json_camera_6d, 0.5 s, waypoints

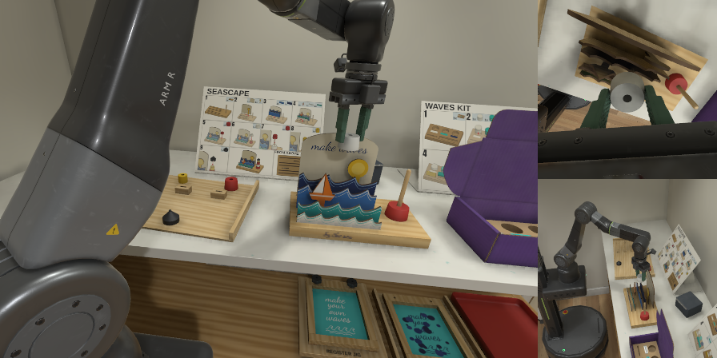R 183 -97 614, -5 91 42, 92 -11 37, 43. Base. Camera 377, 5 -91 -41
{"arm": {"position": [0.183, -0.097, 0.614], "rotation": [-0.383, -0.403, 0.831, 0.922, -0.115, 0.369], "gripper": 0.043}, "base": [0.000, 0.000, 0.000]}

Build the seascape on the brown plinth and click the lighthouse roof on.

{"arm": {"position": [0.316, -0.086, 0.602], "rotation": [-0.322, -0.412, 0.852, 0.945, -0.088, 0.315], "gripper": 0.034}, "base": [0.000, 0.000, 0.000]}
